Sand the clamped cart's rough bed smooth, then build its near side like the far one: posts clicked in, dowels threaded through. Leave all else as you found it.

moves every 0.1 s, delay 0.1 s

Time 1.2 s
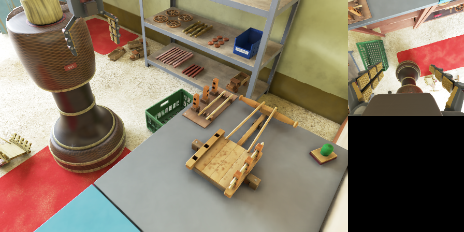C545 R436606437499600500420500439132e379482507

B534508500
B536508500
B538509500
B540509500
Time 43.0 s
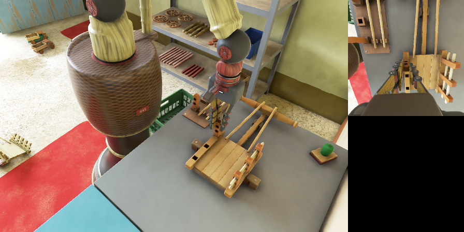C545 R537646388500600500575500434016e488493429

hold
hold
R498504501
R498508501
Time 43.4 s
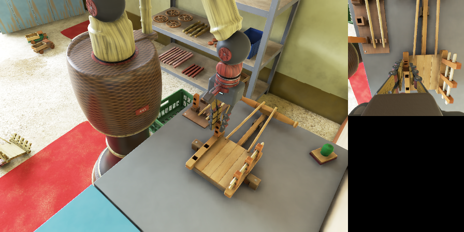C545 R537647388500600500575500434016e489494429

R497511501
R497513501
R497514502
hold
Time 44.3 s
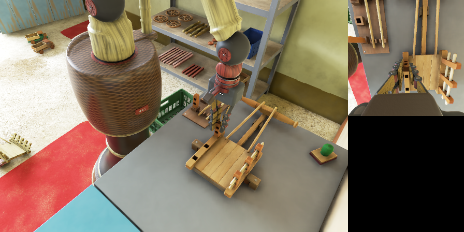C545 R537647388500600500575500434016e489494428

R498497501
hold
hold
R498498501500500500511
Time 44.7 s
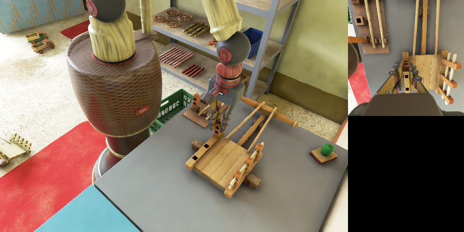C545 R537647388500600500575500434016e489494429

R498499501500500500517
hold
hold
hold
hold
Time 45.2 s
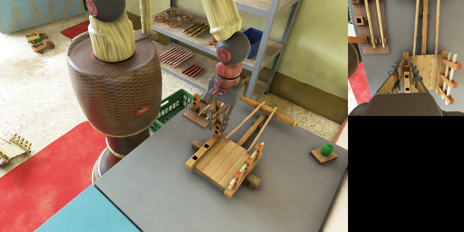C545 R537647388500600500575500434021e489494429

hold
R499497499
R499492500
R499485501
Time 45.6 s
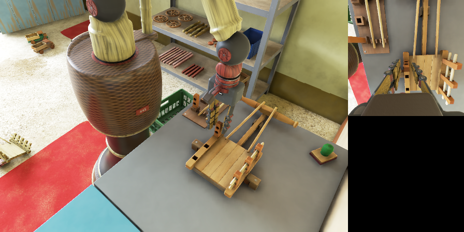C545 R537647388500600500575500434033e489494429

R497473505
R495465511500500500503
R489469526
R483481542
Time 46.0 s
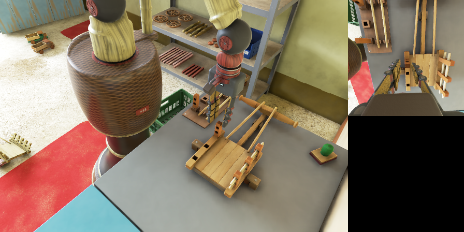C545 R537638390500600500575500434033e484488434

R480493553
R480497554
R479501554
R479502552501501500500
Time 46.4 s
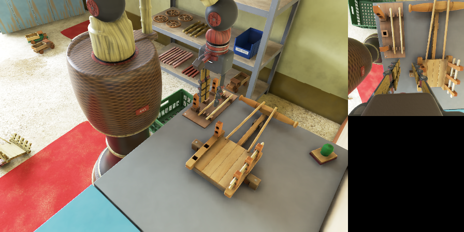C545 R530634408500600499575499434036e475482445

R481509547
R484515539
R491518524
R496516510
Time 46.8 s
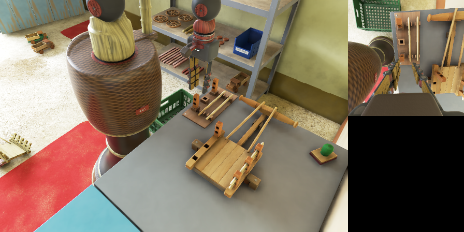C545 R523637427500600499575499433036e471480453

R499509501
hold
hold
hold
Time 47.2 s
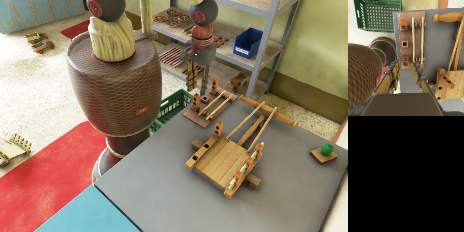C545 R523642429500600500575500433036e474482453

R498499501
R499502501
R498507500
R498514500500500500492
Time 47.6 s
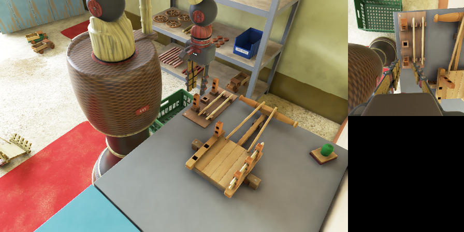C545 R522642430500600500575500433036e474482452

R497520500
R498521501
R498518501
R499511501
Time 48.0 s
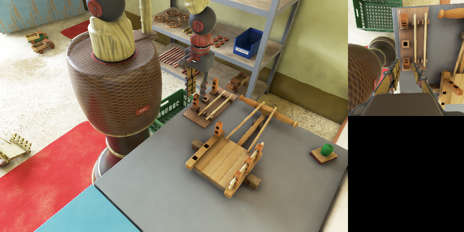C545 R522649430500600500575501433036e480486450

R498504500
hold
hold
R499498500500500500472
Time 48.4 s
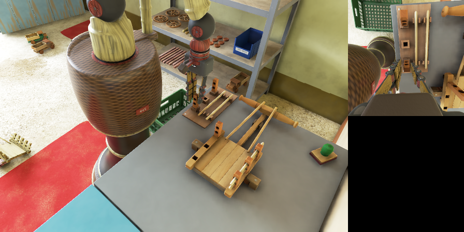C545 R522653430500600500575500433028e483488448

hold
hold
hold
hold
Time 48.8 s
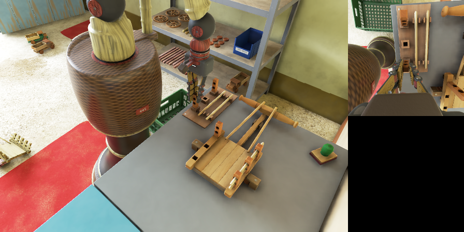C545 R522653430500600500575500433017e483488448

hold
hold
hold
R499492500
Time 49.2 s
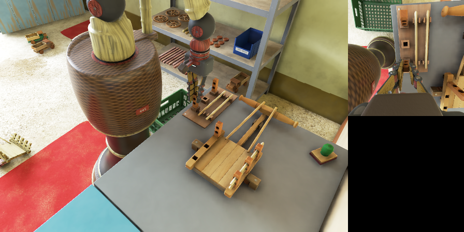C545 R522653430500600500575500433016e483488448

R499485500
R499474499
R498468495
R501463481
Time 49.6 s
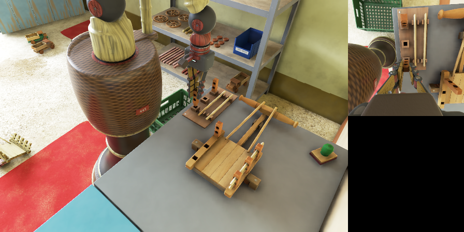C545 R522646430500600500575500433016e478485450

R503465465
R505474451
R505485444
R505494442499499500500
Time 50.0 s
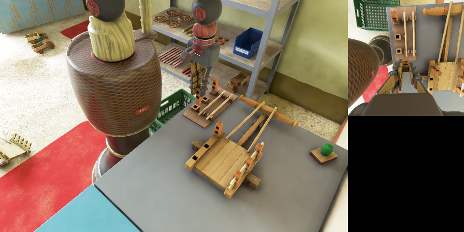C545 R523634415500600501575501433016e471481450

R504497441
R503499442
R504501442
R504508447
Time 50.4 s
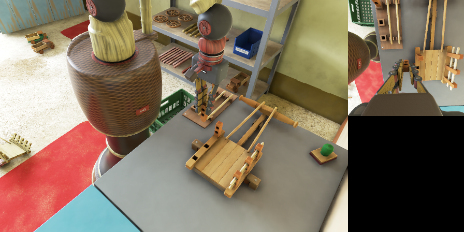C545 R526633392500600501575501434016e475483439

R503515455
R501518473
R500516490
R499509500
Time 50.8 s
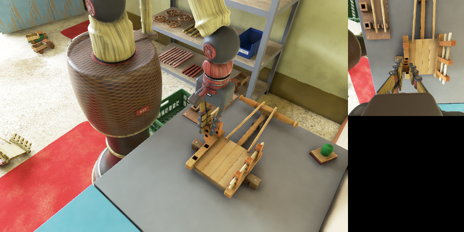C545 R527639376500600501575501434016e480489427

hold
hold
hold
hold
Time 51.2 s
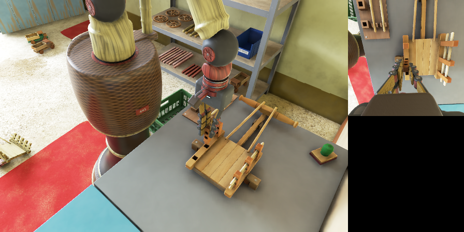C545 R527641377500600500575500434016e481491426

hold
R499502500
R499505500
R498507500
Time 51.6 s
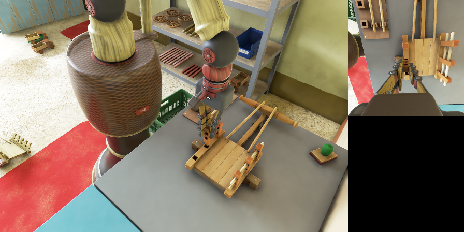C545 R527642377500600500575500434016e481491426

R499507499
R499507499
R499507500
R499506500
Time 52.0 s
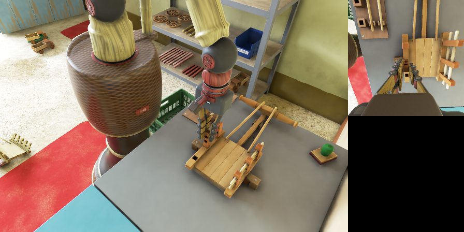C545 R527645376500600500575500434016e483493424

R498505500
R498503500
hold
hold
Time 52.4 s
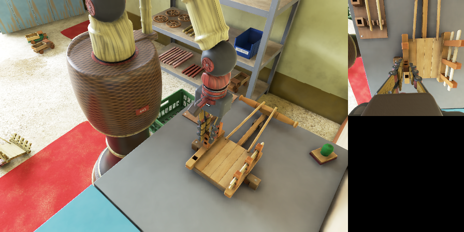C545 R527647376500600500575500434016e484494423

R498504501
R498508501
R498511501
R497514502
R497514502
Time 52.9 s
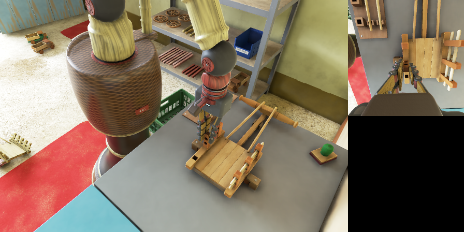C545 R527647376500600500575500434016e484494423

hold
hold
R497509501
R497505501
R497501501
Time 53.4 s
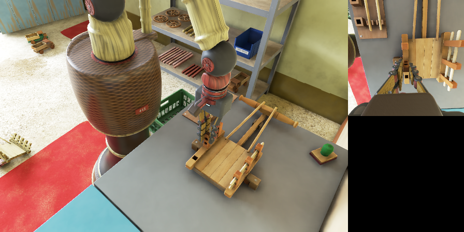C545 R527647376500600500575500434016e484495422

R498498500
R498497500
hold
hold
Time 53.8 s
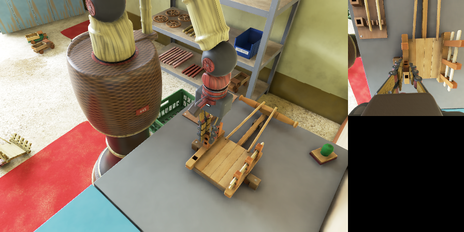C545 R527647376500600500575500434016e484494423

R498498500500500501511
R498499500500500501517
hold
hold
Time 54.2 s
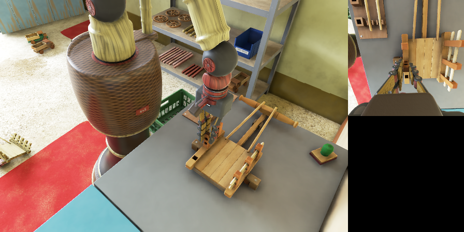C545 R527647376500600500575500434016e484494423

hold
hold
hold
R499497501
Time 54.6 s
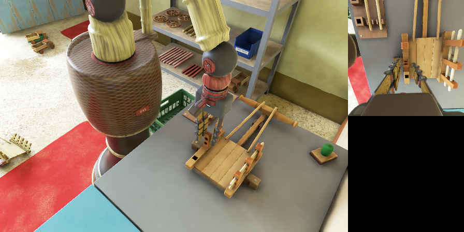C545 R527647376499600500575501434033e484494423

R498492501
R499485501
R500473504
R501465512500500500503
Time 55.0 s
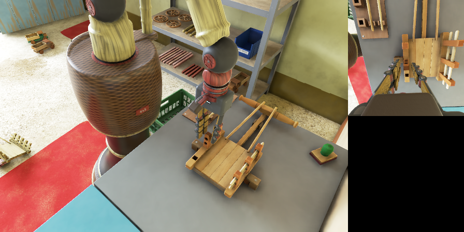C545 R527644376500600500575500434033e483493424

R505469528
R507482546
R510493555
R511498556
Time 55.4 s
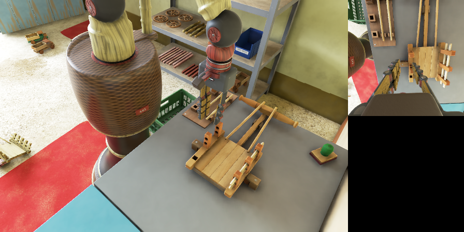C545 R530634389499600499575500434036e478486434

R511499556
R510499556501500499500
R510499557
R510499557
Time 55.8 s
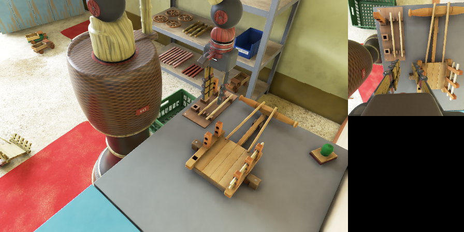C545 R535634412500600499575500434036e478483445

R510499557
R510500557
R510501556
R510502555
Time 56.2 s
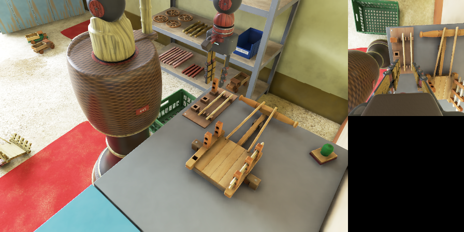C545 R539634434500600499575499434036e478482455

R509508550
R507515542
R504518526
R501515511
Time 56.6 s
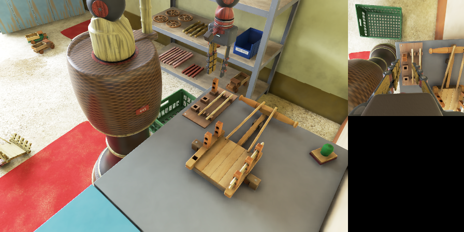C545 R543638453499600499575499434036e482483461

R499509502
hold
hold
R499498500
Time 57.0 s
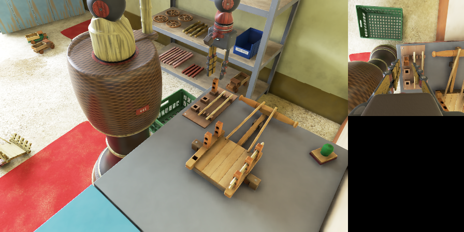C545 R543642454500600500575500434036e485485462

hold
R500502500
R499507500
R499513500500501500492
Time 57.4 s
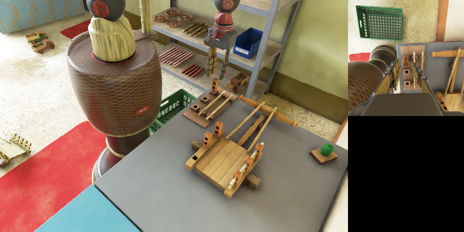C545 R544643454500600500575500434036e486485462

R499519500
R499521500
R498518500
R498510500
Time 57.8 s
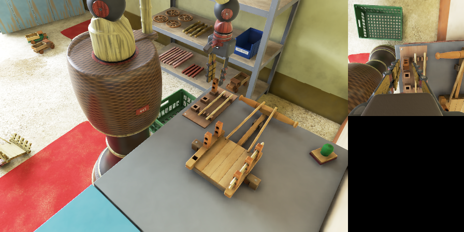C545 R544651454499600500574500433036e492489461

R498503501
hold
hold
R499499500500500500472
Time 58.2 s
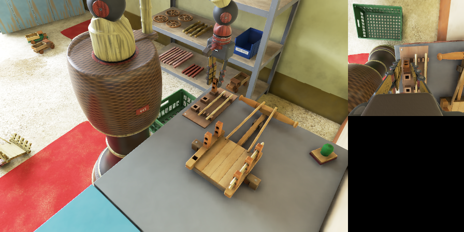C545 R544653454500600500574500433028e494491461

hold
hold
hold
R498498500
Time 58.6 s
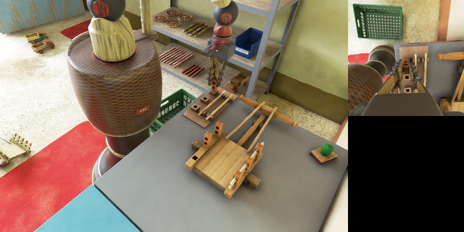C545 R544653454500600500574500433016e494491461

hold
hold
hold
R499492500
R499485500
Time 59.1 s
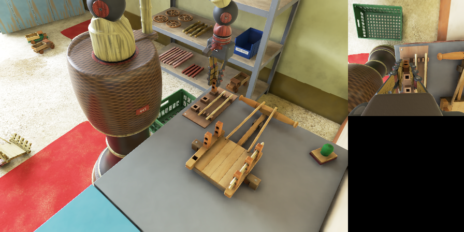C545 R544653454500600500574500433016e494491461

R499475500
R498468498
R497458493
R495452487
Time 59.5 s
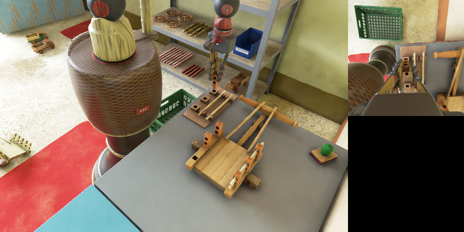C545 R544644454500600500574500433016e487486461

R492453476
R488461465
R485474455
R484484449
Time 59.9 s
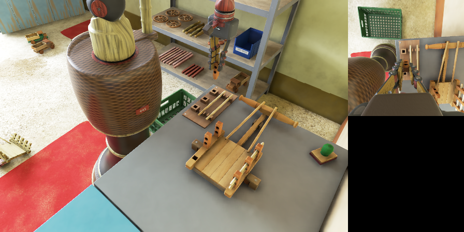C545 R541627445500600500574500433016e473479460

R483493446
R483497445499499500500
R482499445
R482499445
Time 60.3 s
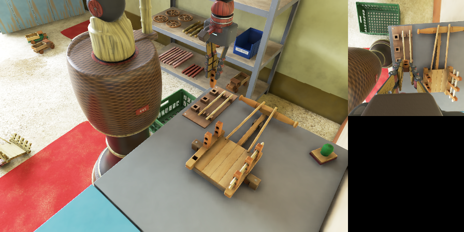C545 R535623424500600501575501434016e469478455

R482499445
R483500445
R482500445
R483500445
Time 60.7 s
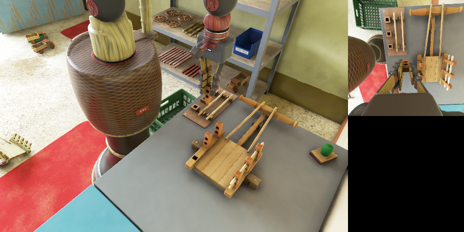C545 R528623402501600501575501434016e469479447

R482501445
R482504446
R483511448
R485520452
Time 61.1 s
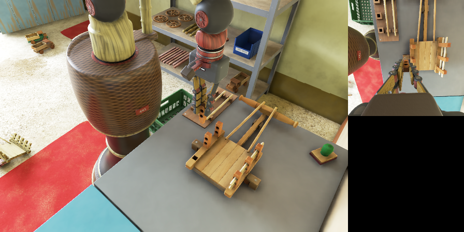C545 R522624381501600501575501434016e471482436

R488531464
R492537477
R495532490
R497521497
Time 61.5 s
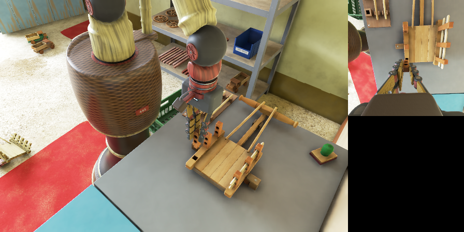C545 R517635366500600501575501434016e475489423

R498509501
hold
hold
hold
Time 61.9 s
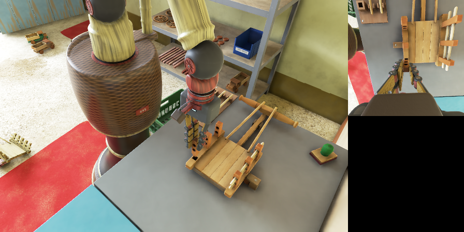C545 R517641365500600500575500434016e476491421

hold
R499499500
R499500500
R499503500
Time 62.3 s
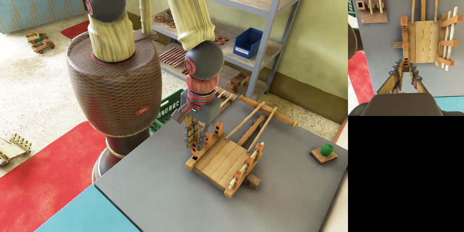C545 R517641365500600500575500434016e477492420

R499506500
R499507500
R499507500499500500500
R499507500
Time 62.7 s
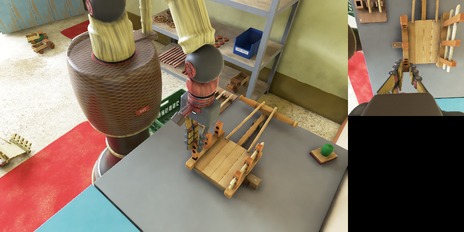C545 R517643365500600501575500434016e478493419

R499507501
R499507500
R499506500
R499503500
